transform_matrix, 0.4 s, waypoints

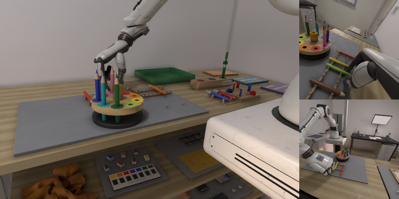R 666 181 33, -25 1 -97, 5 100 0, 4, tips 21 48 177, 23 85 179, 9 62 105, -14 58 94, -30 56 85. Base. Camera -51 464 273, 79 -50 -35, -52 -85 4
matrix: -0.968 0.050 -0.248 0.666 0.049 0.999 0.011 0.181 0.248 -0.001 -0.969 0.033; gripper: 0.004; thumb: 0.021 0.048 0.177; index: 0.023 0.085 0.179; middle: 0.009 0.062 0.105; ring: -0.014 0.058 0.094; little: -0.030 0.056 0.085
base: 0.000 0.000 0.000

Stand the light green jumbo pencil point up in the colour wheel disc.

matrix: -0.967 0.049 -0.248 0.666 0.048 0.999 0.011 0.181 0.249 -0.002 -0.969 0.033; gripper: 0.000; thumb: 0.021 0.054 0.177; index: 0.023 0.077 0.179; middle: 0.009 0.062 0.106; ring: -0.014 0.058 0.093; little: -0.030 0.056 0.084
